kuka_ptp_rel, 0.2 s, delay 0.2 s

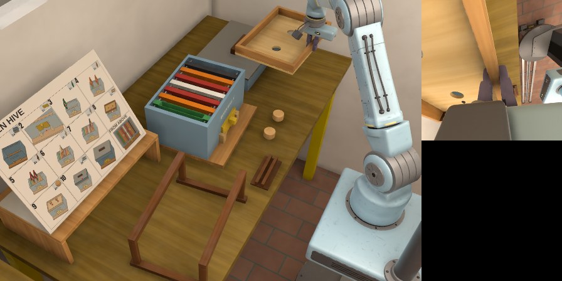R joints 34 35 -21 84 -8 75 16, 444 -410 225, 0 0 -100, -100 6 0, 11. Torso joints 466. Camera 94 917 1125, 34 -61 -72, -87 -49 0

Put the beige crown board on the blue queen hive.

PTP_REL {A1 -4.85, A2 -1.40, A3 0.34, A4 2.54, A5 0.04, A6 -1.74, A7 4.29}
GRIP(6.0)
